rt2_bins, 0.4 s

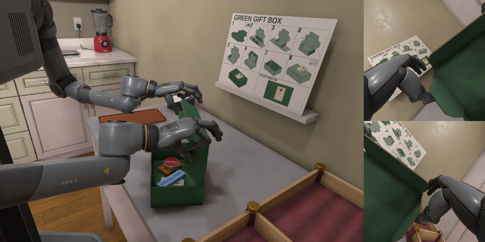R 629 -108 213, 69 19 -70, 68 18 71, 70, tips 16 4 123, 27 90 125, 6 90 124, -13 40 67. L 604 154 213, 71 -1 -70, -70 1 -71, 70, tips 16 -3 123, 28 -90 124, 6 -90 125, -13 -40 67. Base. Camera 559 -601 529, 2 89 -45, 100 0 4

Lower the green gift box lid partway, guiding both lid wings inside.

0 124 145 127 128 128 128 73 128 130 128 128 127 128 128 127 128 128 128 128 123 103 127 128 128 128 72 128 127 128 128 130 128 128 129 128 128 128 128 128 128 128
